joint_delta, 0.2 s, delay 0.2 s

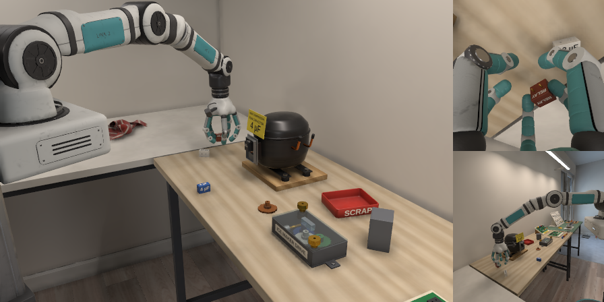R joints -16 78 41 0 61 -41, 759 203 69, 0 0 -100, 54 84 0, 54, tips 0 -33 146, 31 -10 146, 22 28 146, -22 29 146, -31 -10 146. Torso joints 831. Base. Camera -208 -804 550, 65 67 -36, 71 -71 -3

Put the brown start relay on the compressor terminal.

R513415649530424557497t500501500i499500500m498499500r502499500l501500500 B500500500
